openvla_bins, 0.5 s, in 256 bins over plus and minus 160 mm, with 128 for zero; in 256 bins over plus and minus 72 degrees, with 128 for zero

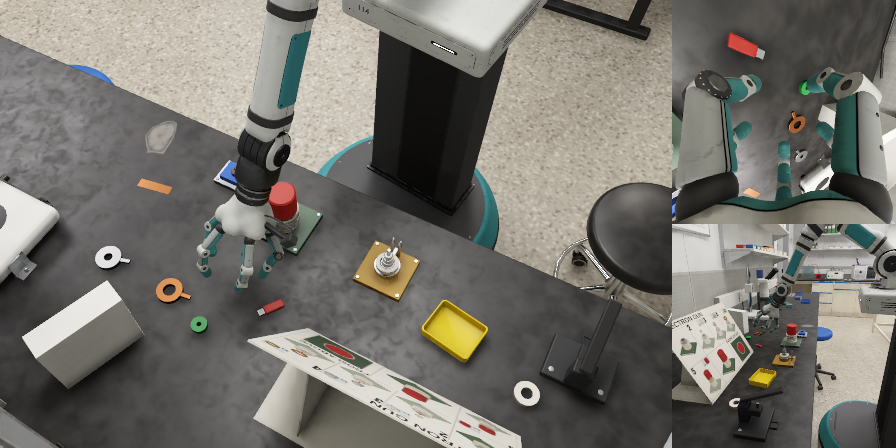R -187 76 1207, -28 82 51, -96 -24 -15, 92, tips 0 -54 147, 51 -17 147, 32 43 146, -32 44 147, -51 -17 147. Base. Camera 1153, -1 -54 -84

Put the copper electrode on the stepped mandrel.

57 139 148 164 127 97 147 128 128 128 128 128 128 128 128 128 128 128 128 128 128 128 128 128 128
